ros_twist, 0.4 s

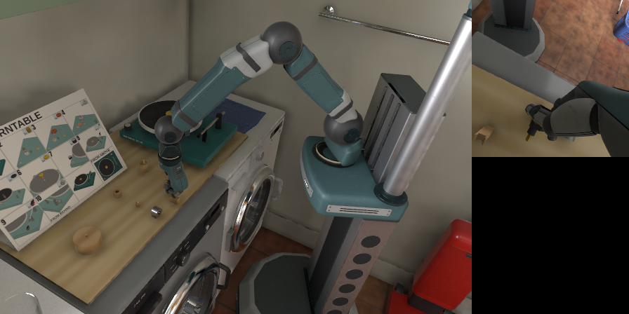R 569 77 929, 43 -41 -80, -58 55 -60, 0, tips 52 53 115, 21 49 122, 5 43 114. Base. Camera 427 886 1678, -5 -80 -60, -100 0 9

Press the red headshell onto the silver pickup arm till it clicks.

twist: {linear: {x: -0.033, y: -0.207, z: 0.122}, angular: {x: 0.00, y: -0.01, z: -1.35}}
gripper: {position: 0.000}
thumb: {thumb_x: 0.000, thumb_y: 0.000, thumb_z: 0.000}
index: {index_x: 0.000, index_y: 0.000, index_z: 0.000}
middle: {middle_x: 0.000, middle_y: 0.000, middle_z: 0.000}
cmd_vel: {linear: {x: 0.000, y: 0.000}, angular: {z: 0.000}}
